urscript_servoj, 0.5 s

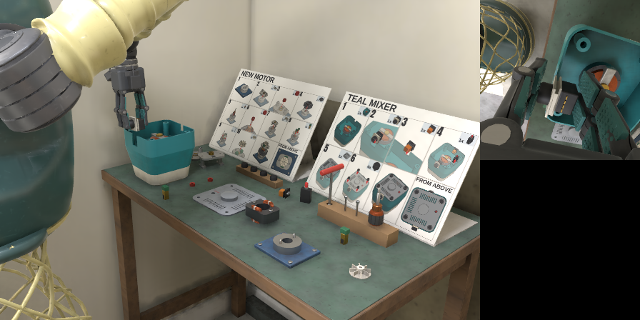R joints 119 -5 66 111 113 63 12, 480 243 990, 0 -9 -100, 100 0 0, 43. Torso joints 681. Camera -146 -1010 1383, 59 73 -35, 78 -63 0
servoj([2.0778, -0.0792, 1.1538, 1.9290, 1.9695, 1.0957, 0.2081])
rq_move(156)
set_torso([0.681])

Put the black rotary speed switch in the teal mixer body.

servoj([2.0568, -0.0926, 1.1339, 1.9273, 1.9422, 1.0734, 0.2161])
rq_move(175)
